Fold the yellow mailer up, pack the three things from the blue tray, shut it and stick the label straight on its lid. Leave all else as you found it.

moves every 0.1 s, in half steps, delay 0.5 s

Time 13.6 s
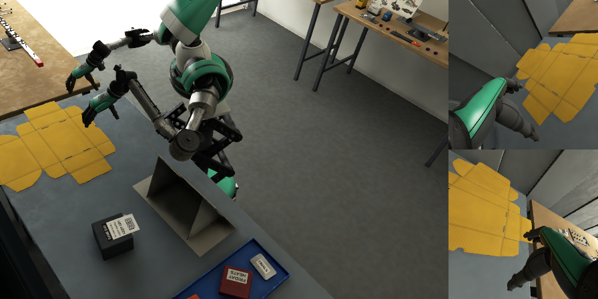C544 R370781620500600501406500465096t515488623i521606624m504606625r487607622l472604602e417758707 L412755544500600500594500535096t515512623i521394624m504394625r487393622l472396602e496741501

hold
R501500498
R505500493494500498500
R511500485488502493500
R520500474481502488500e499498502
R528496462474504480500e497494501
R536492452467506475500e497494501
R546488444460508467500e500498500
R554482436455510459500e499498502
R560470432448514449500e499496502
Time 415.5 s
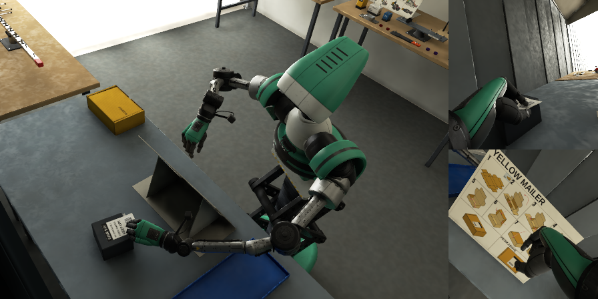C544 R506764517499600499442499418014t515526625i515567626m507543574r490540566l479539560e531745617 L456791451438557554573567514000t515467625i517448626m506457574r490459565l478461559e584757422

Lt501490496m500500497r500500497l500500498
L501496498t501491497m500500497l500500498
L501480498m500500497r500499497l500499498
L499468497i503515494m500500497l500499498
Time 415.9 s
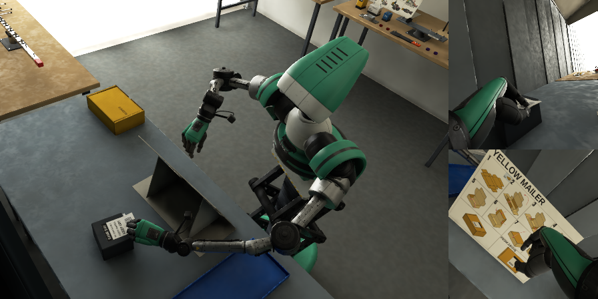C544 R506764517499600499442499418014t515526625i515567626m507543574r490540566l479539560e531745617 L456791451437557554573567514000t515465624i517450625m506457571r490459562l479460556e584757422

L497460497500502500500t502491497
L495458496m500499498r499499499l500499499
L492458492t501492498i499508497l500499499
L491462492t501496499i498504498m500499499r500499499
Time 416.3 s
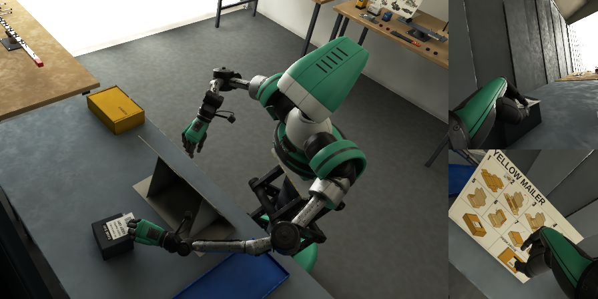C544 R506765517499600499442499418014t515526625i515567626m507543575r490540566l479539560e531745617 L456790451437557554573567514000t515463623i517448626m506456567r490459559l479460554e584757422

L491462492t502498500i498503499r500499500
L490450489i499502499m500500501l501500501
L486428483t503495499m500500502r500500501
L487408479t503494498l500501501
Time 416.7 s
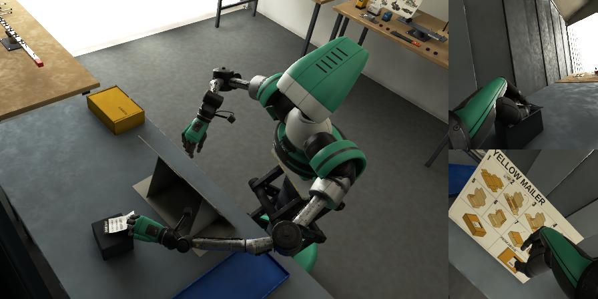C544 R506764517499600499442499418014t515526625i515567626m507543574r490540566l479539560e531745617 L455782450438557554573567513000t516462623i520453624m506456563r490458557l478459552e584752419

L491402481t503495498i500501500
L496402483
L499400482
L502400486r500500501
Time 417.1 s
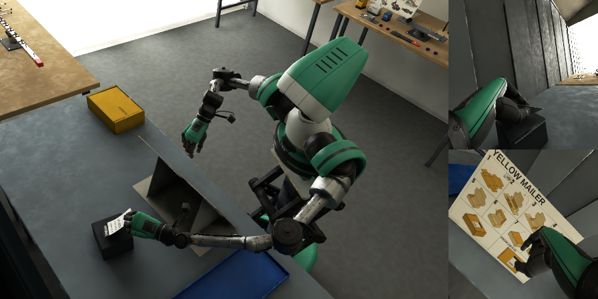C544 R506765517500600499442499418014t515526625i515567626m507543575r490540566l479539560e531745617 L454775448438557554573567513000t515464624i517453624m506455563r490457556l478458551e583747418

L505400489503500499500
L507402490
L508400492
L506422496
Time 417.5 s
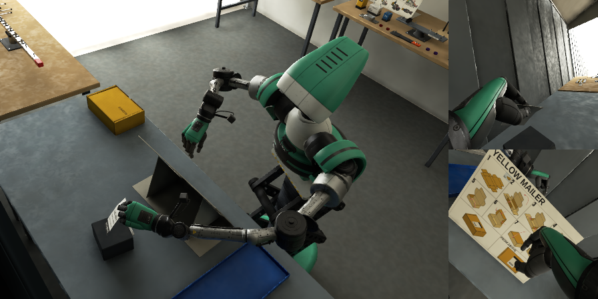C544 R506765517499600499442499418014t515526625i515567626m507543574r490540566l479539560e531745617 L451754444438557554573567513000t515463623i517452625m506455565r490458557l478459552e582731414

L503458499
hold
hold
hold
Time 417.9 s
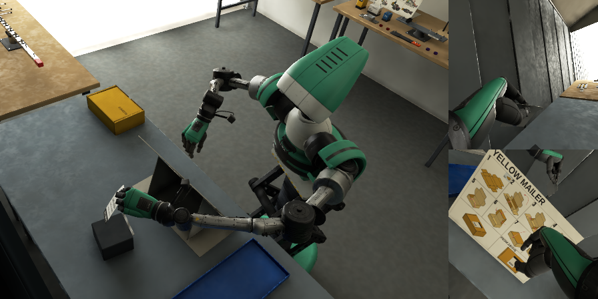C544 R506765517500600499442499418014t515526625i515567626m507543575r490540566l479539560e531745617 L452734442438557554573567514000t515463623i517452625m506455565r490458558l478459552e584716413

B500499500
B500496501
B499492503
B499487504
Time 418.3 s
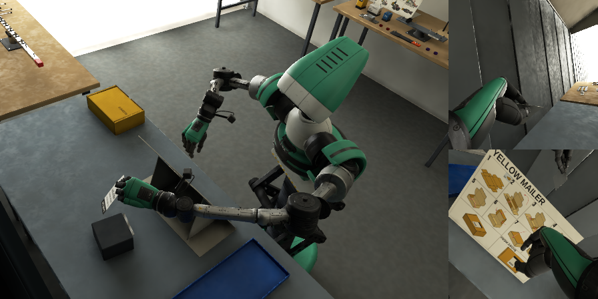C544 R506765517499600499442499418014t515526625i515567626m507543575r490540566l479539560e531745617 L453726441438557554573567514000t515463623i517452625m506455565r490458558l478459552e584712414

B498481505
B498476506
B498472508
B498468509
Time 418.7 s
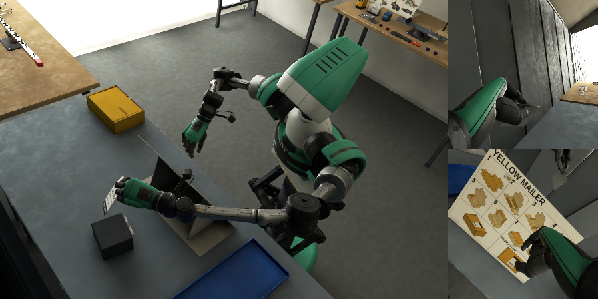C544 R506764517499600499442499418014t515526625i515567626m507543575r490540566l479539560e530745617 L453726441438557554573567514000t515463623i517452625m506455565r490458558l478459552e584712414

B497464510
B497460511
B497456512
B496452513
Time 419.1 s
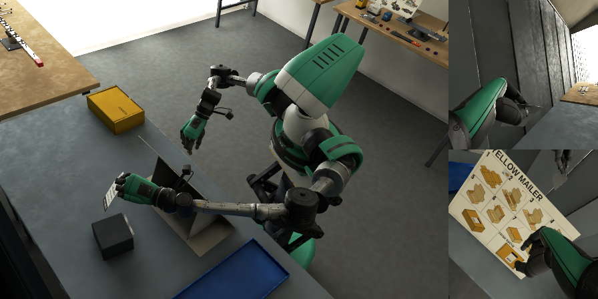C544 R503764524499600499444499417014t515526625i515567626m507543575r490540566l479539560e525745625 L452726447437557553573567515000t515463623i517452625m506455565r490458558l478459552e583712423

B496449514
B496446515
B496443516
B496441516
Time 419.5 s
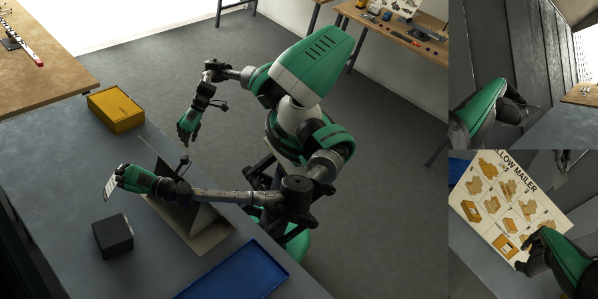C544 R499764533499600499446499416014t515526625i515567626m507543575r490540566l479539560e520745634 L449726455436557551573567517000t515463623i517452625m506455565r490458558l478459552e582712433

B496438517
B496437517
B495435518
B495434518
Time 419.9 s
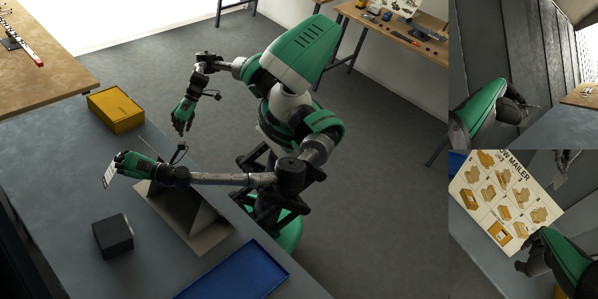C544 R492764548499600499449499414014t515526625i515567626m507543575r490540566l479539560e509745649 L446726468434557549572567520000t515463623i517452625m506455565r490458558l478459552e579712451

B495433519
B496433519
B496433518
B495433518
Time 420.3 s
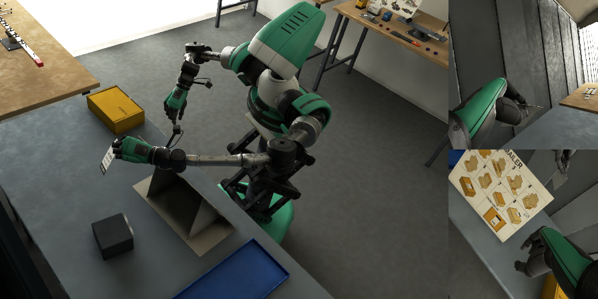C544 R483765565500600499453499412014t515526625i515567626m507543575r490540566l479539560e494745668 L440726483431557546571567523000t515463623i517452625m506455565r490458558l478459552e574712473

B495434518
B495435518
B496436518
B496438517
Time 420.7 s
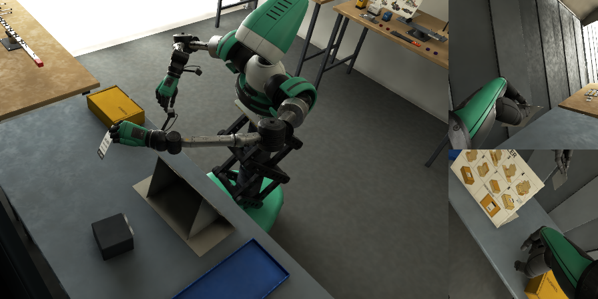C544 R472764584500600499458499409014t515526625i515567626m507543575r490540566l479539560e478745687 L434726500429557542569567527000t515463623i517452625m506455565r490458558l478459552e568712497

B496440517
B496443516
B496445515
B496448514
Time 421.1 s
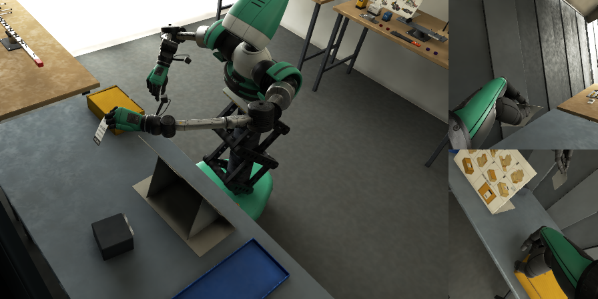C544 R460764602500600499463499407014t515526625i515567626m507543575r490540566l479539560e461745705 L426726516427557538568567530000t515463623i517452625m506455565r490458558l478459552e560712520

B496451514
B497455513
B497459511
B497463510
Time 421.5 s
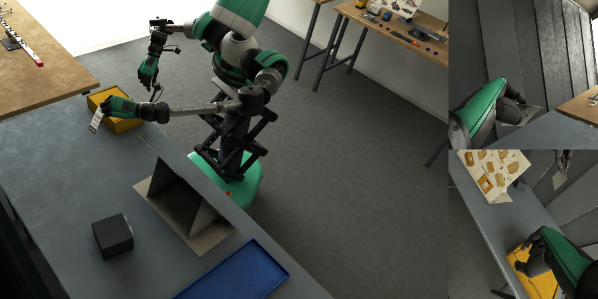C544 R448765618500600499467499405014t515526625i515567626m507543575r490540566l479539560e444745720 L418726530425557534566567534000t515463623i517452625m506455565r490458558l478459552e552712540

B497466509
B498471508
B498476507
B499480505
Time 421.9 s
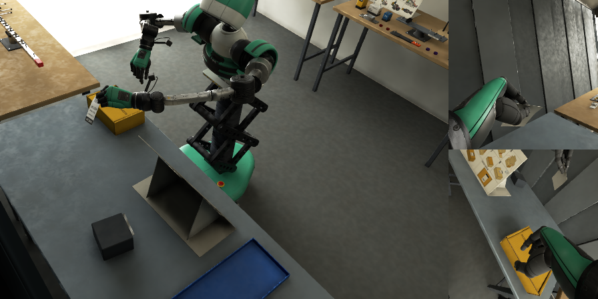C544 R438765630500600499471499404014t515526625i515567626m507543574r490540566l479539560e430745733 L412726542424557531565567536000t515463623i517452625m506455565r490458558l478459552e545712557

B499484504
B499490503
B499495502
hold
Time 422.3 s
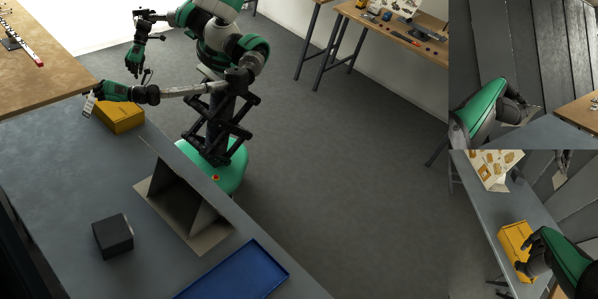C544 R431765639500600499474499404014t515526625i515567626m507543575r490540566l479539560e420745741 L407726550423557529564567538000t515463623i517452625m506455565r490458558l478459552e540712569

hold
L501500498
hold
hold
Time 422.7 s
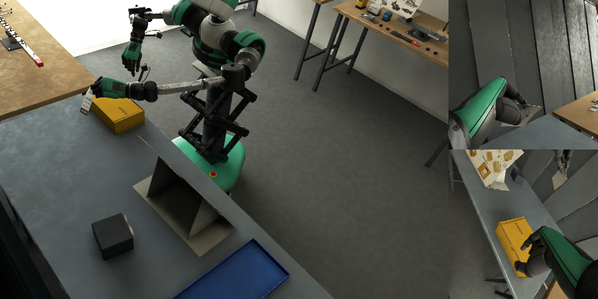C544 R427765643500600499475499403014t515526625i515567626m507543575r490540566l479539560e415745745 L404726553423557528564567539000t515463623i517452625m506455565r490458558l478459552e537712574

hold
hold
R474506495500496500500 L502522536507498503500
R447512492500492500500 L503542573513496506500
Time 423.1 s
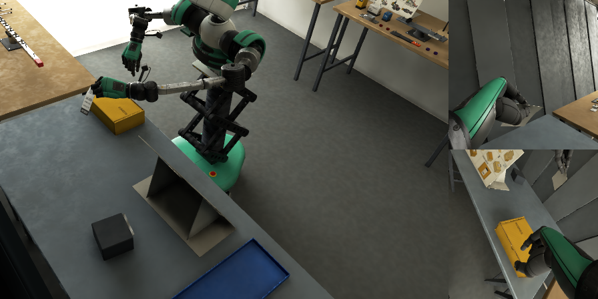C544 R427765643500600499475499403014t515526625i515567626m507543575r490540566l479539560e415745745 L405726553423557528563567539000t515463623i517452625m506455565r490458558l478459552e537712574

R430514491500488500500 L502554595517496507500t503495499i500503499
R430512491500488500500 L502552595516498509500t503493498i500504498r500500499
R432514490500488500500 L505554594516498509500t504492498i501505498m500500499l501499499
R433514488500488500500 L505554594516496509500t503491497i501507497r500499498
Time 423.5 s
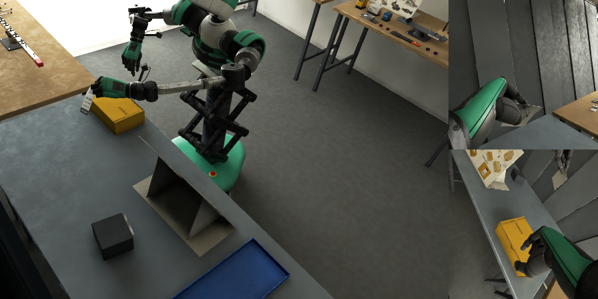C544 R427765643500600499475499403014t515526625i515567626m507543574r490540566l479539560e415745745 L405726553423557528563567539000t515463623i517452625m506455565r490458558l478459552e538714574

R432514490500490500500 L504552596517496507500t504490497i502509497m500500498l500499499e500628535
R432514490500490500500 L502552595518498508500t504489497i502511496e495620546
R433514488499490502500 L502552597518498510500e494616559
R433514484499490502500 L502554597516496509500t503487496i502513495
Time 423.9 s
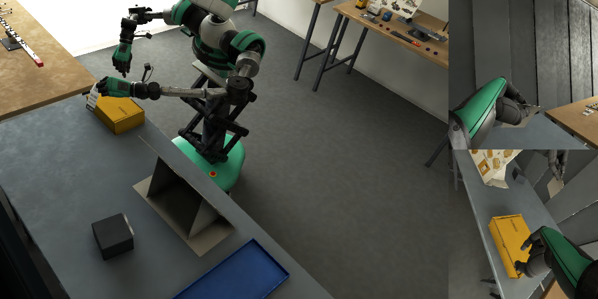C544 R414767641500600499482499402014t515526625i515567626m507543575r490540566l479539560e415746746 L405735570420550532559565547000t515463623i517451625m506455565r490458558l478459552e543730572

R435516478499492502500 L504554596516496509500
R440520472500494500500 L506556592516498509500i500513494
R449520462500496500500 L511566581512498507500t501487495i496514493
R457520457 L514572567
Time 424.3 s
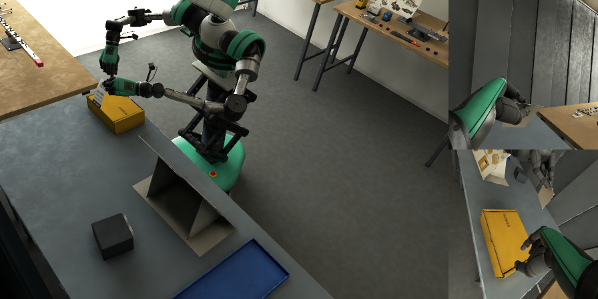C544 R401770639501600500490500401014t515526625i515567626m507543575r490540566l479539560e415747742 L407745589416541535554562557000t516462623i518451625m506455563r490457556l478458551e544755578

R474512469 L510550542504500502500t506487496i500513494
L505518518
L501500503i502512495
R502500501
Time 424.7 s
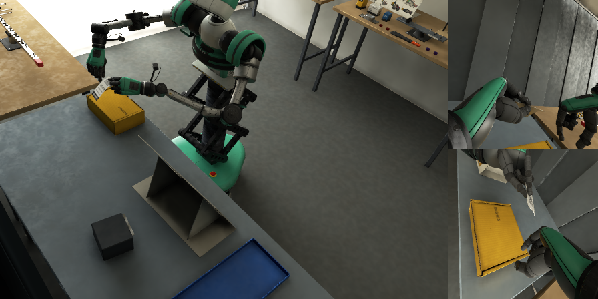C544 R387773635501600500496500400014t515526625i515567626m507543574r490540566l479539560e414749734 L408755607413532537549558565000t517461624i523453625m506455563r490457556l478458551e543778594

hold
Li500515493
hold
R501500498
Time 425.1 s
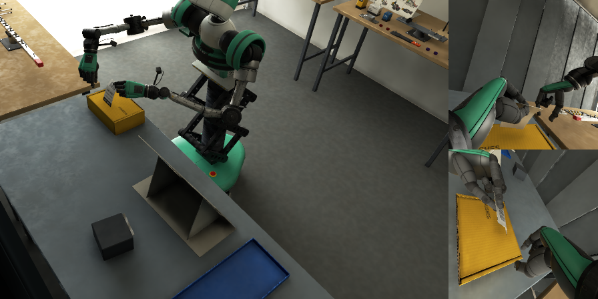C544 R381776629501600500497500400014t515526625i515567626m507543575r490540566l479539560e413750726 L409765616412529537547557568000t514461624i517452625m506455563r490457556l478458551e545788607

Lt507487495i502512495
hold
hold
L495502491504498502500t506488495i501514494
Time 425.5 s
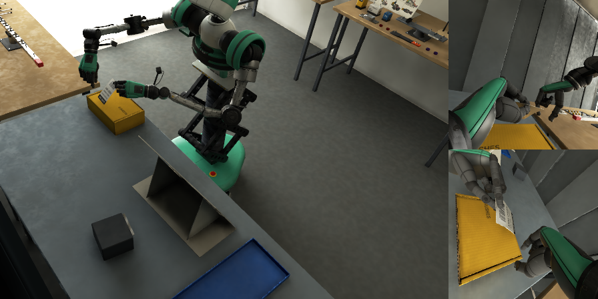C544 R381776629500600500497500400014t515526625i515567626m507543574r490540566l479539560e413750726 L409765616412529537547557568000t516461624i518451625m506455563r490457556l478458551e545788607

L492506483506494502500
L490508478507492503500
L491508481509492504500i502512495
L495504487
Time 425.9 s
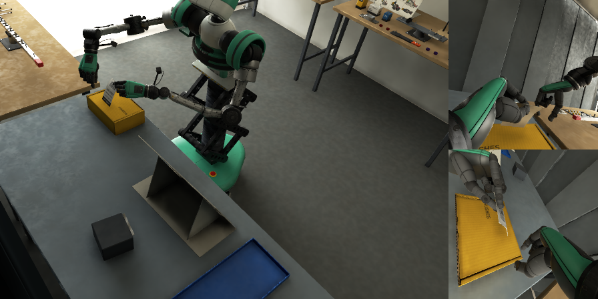C544 R381776629500600500497500400014t515526625i515567626m507543574r490540566l479539560e413750726 L409765616412529537547557568000t516460624i519451625m506455563r490457556l478458551e545788607

hold
L500498500
hold
hold
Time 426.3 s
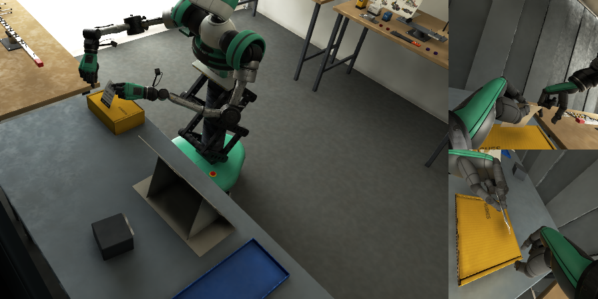C544 R381776628500600500497500400014t515526625i515567626m507543575r490540566l479539560e413750726 L408766613410527535544555571000t516461624i517451625m506455563r490457556l478458551e544789610

hold
hold
L499498502
hold
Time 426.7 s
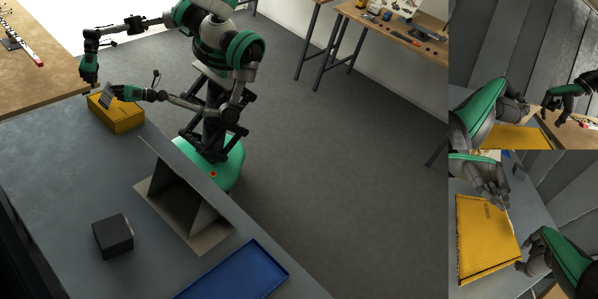C544 R381776628500600500497500400014t515526625i515567626m507543574r490540566l479539560e413750726 L407767611409524534542554573000t516461624i517451625m506455563r490457556l478458551e543790612

hold
hold
L508508508498502499500
L513518515499504497500
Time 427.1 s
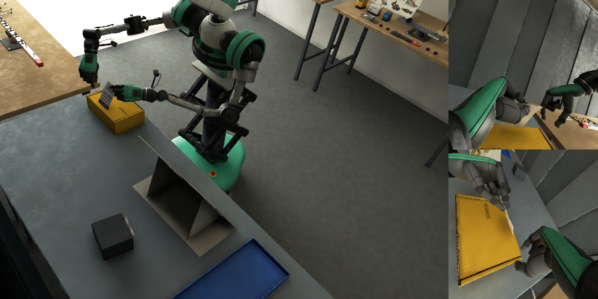C544 R381776628500600500497500400014t515526625i515567626m507543574r490540566l479539560e413750726 L407767611409524534542554573000t516461624i517451625m506455563r490457556l478458551e543790612

L518524519
L518524519
L518524519e521510516
L517526516501500498500e520508515
L516528513
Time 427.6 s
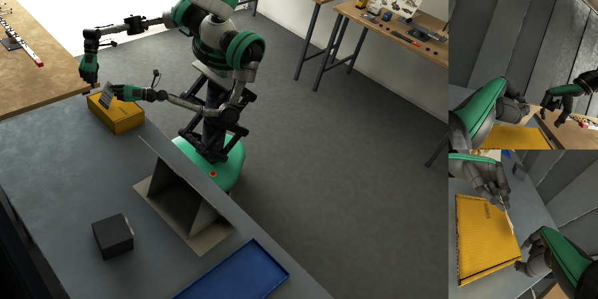C544 R381776628500600500497500400014t515526625i515567626m507543575r490540566l479539560e413750726 L407767612409525535542554573000t516461624i517451625m506455563r490457556l478458551e544790612

L514528513
L512530512501500498500
L509530508
L505520504
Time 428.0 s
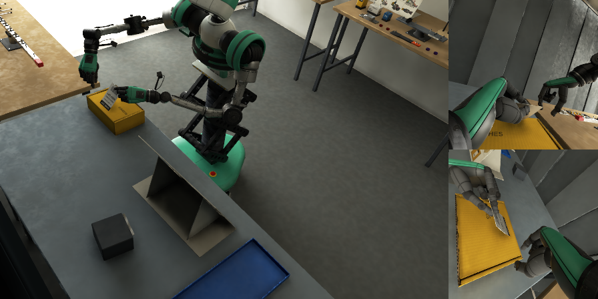C544 R381776629500600500497500400014t515526625i515567626m507543575r490540566l479539560e413750726 L411772616410526536544553572000t516461624i517451625m506455563r490457556l478458551e548793615

hold
hold
hold
R522504479
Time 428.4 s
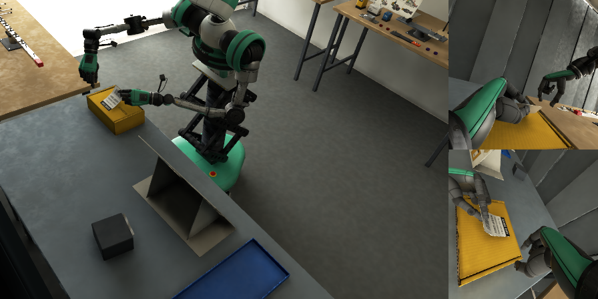C544 R381776628500600500497500400014t515526625i515567626m507543575r490540566l479539560e413750726 L414778618410527536544552573000t516461623i517451625m506455563r490457556l478458551e551795620

R543508456
R555512443
R555510443
R554512445
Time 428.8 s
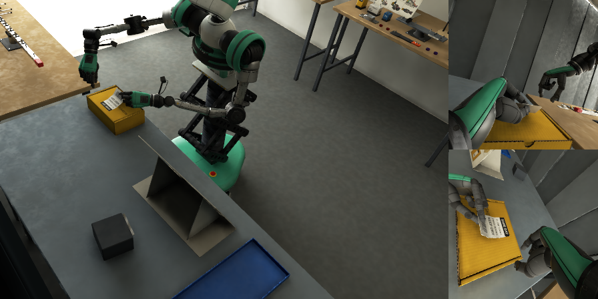C544 R381776628500600500497500400014t515526625i515567626m507543575r490540566l479539560e413750726 L414781619410527536545552573000t516461623i517451625m506455563r490457556l478458551e552795622

R551514448499500502500
R540532458
R528548471e507514483
R515546485500500500500
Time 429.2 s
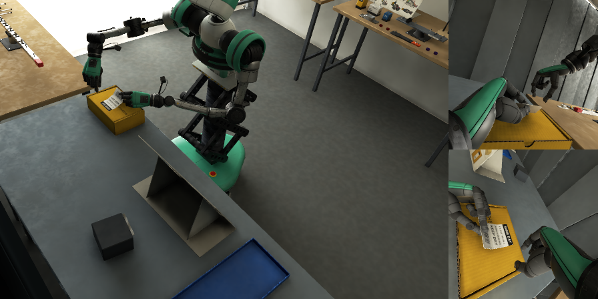C544 R388778621500600500497500400014t515526625i515567626m507543575r490540566l479539560e414752722 L414781619410527536545552573000t516461623i517451625m506455563r490457556l478458551e552795622

R504532495
R502524501
R501524503
R500524504
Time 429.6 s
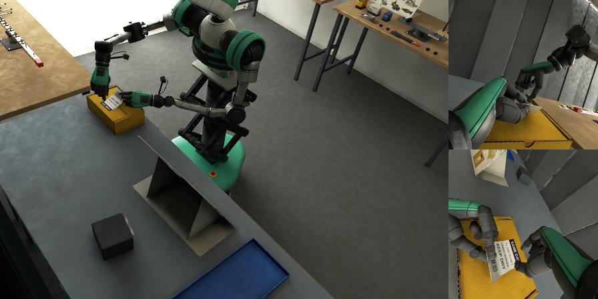C544 R398782611500600500497500400014t515526625i515567626m507543574r490540566l479539560e415754714 L414781619410527536545552573000t516461623i517451625m506455563r490457556l478458551e552795622

R498524504
hold
Ri500502500
Lt505490497i501509497
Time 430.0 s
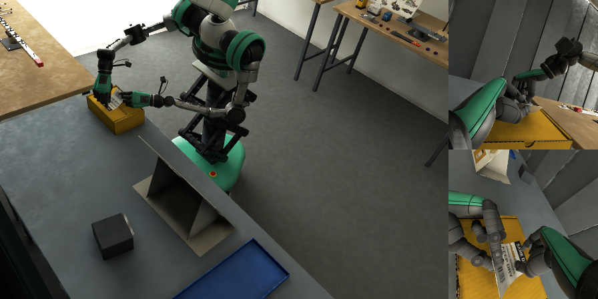C544 R400788608499600499497499400013t515526625i515566625m507543574r490540566l479539560e416756714 L414781619410527535545552573000t516461623i517451625m506455563r490457556l478458551e552795622

Lt502497499i501503499
Ri500502501 Lt500501500i500499500
L498500499t500502500i500499500
Lt501502500i500498500
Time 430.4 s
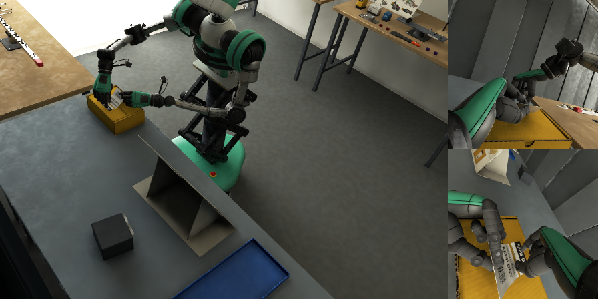C544 R400789608499600498497498400014t515526625i515566625m507543574r490540566l479539560e416757714 L415781619410527535544552573000t515461623i517451625m506455563r490457556l478458551e552795622

Rt499500499i499503501 Lt501503500i499498500
Lt502506500i499493500m500500502r500501501l500501501
Lt502513500i499487500r500500503l500500503
Rt500501500 Lt502514501i498488501m500501507r500502505l500501504
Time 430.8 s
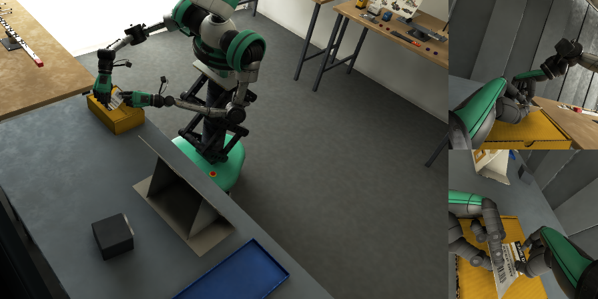C544 R400789609499600499497499400014t515526625i515567625m507543574r490540566l479539560e416757714 L415780619410527536544552573000t514462624i517450625m506455563r490457556l478458551e552795622

Rt500503500i500499500r500500499 Lt503513501m500501504r500501503l501502506
Rt501508499i501493499m500500497r500500497l500501498 Lt504509501i499497500m500501507r500503504
Rt502513497i502488497l501500497 Lt505507501m500500505r500502504l500500502
Ri502489497m500500497r500500497l501500497 Lt506505501m500500505l500500502
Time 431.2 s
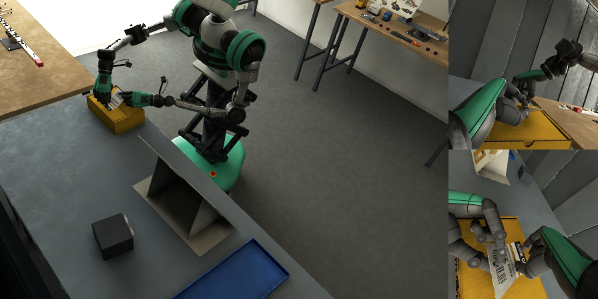C544 R400789608499600498497498400013t515526624i515566625m507543574r490540566l479539560e416757714 L415781619410527535544552573001t514466623i516446625m506455564r490457557l478459552e552795622

Rt500504499i501496499m500500497r500500497l501500497 L504496506t506503501
Rt499498501i499504501m500500497r500500497 L508494512t505501501r500499502
Rt499495502i499506502m500500497r500500497l500500498 L513494516t506501501
Rt499494502i499507502m500500497r500501498l500501498 L517492521502502501500
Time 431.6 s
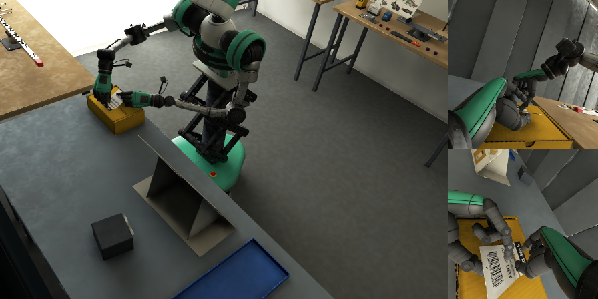C544 R400789608499600498497498400010t515529624i515564625m507543573r490540564l479539559e416757714 L415781619410527535544552573017t512478624i515435626m507457571r490460562l478460558e552795622

Rt499493502i499508502m500500499l500501499 L524488526t508503500
R498520504t497494502i499508503m500500501r499501501l500500501 L528486530t508503500
Rm500500502r499500502l500500502 L539482535t510503500
Rt494495502i498508502m500500503r500500503l500499502 L552480531t506502500
